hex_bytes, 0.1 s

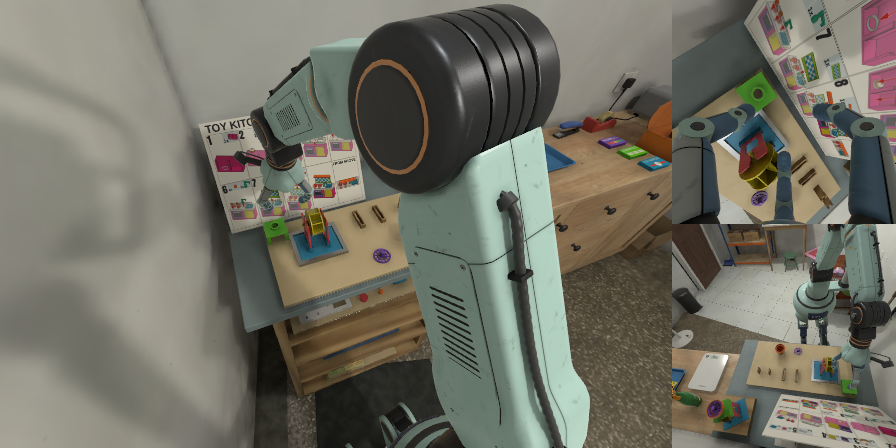R -129 473 552, -14 92 36, 67 -19 72, 74, tips 0 -45 147, 39 22 147, -39 23 146. Camera 634, 0 72 69, 100 0 0

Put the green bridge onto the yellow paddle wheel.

85D7A78D17FA8057ED795800800800800800800800800800
